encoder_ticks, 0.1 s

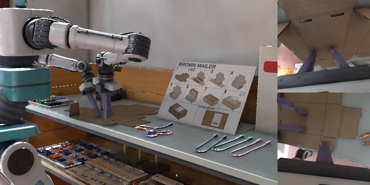R joints 78 52 -98 126 -114 69 -105, 375 -146 41, 15 17 -97, 7 -98 -16, 0. L joints 67 30 -90 94 -94 48 -29, 450 -30 19, 3 -58 -82, 100 5 0, 60. Torso joints 352. Base. Camera -577 -1350 393, 68 72 -16, 72 -69 0
2930,2639,928,3486,756,2829,856,0,2815,2389,1019,3116,979,2592,1717,60,352,0,0,2048

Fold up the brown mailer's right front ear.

2958,2639,922,3410,857,2903,754,0,2804,2379,1007,3102,963,2584,1721,60,351,0,0,2048
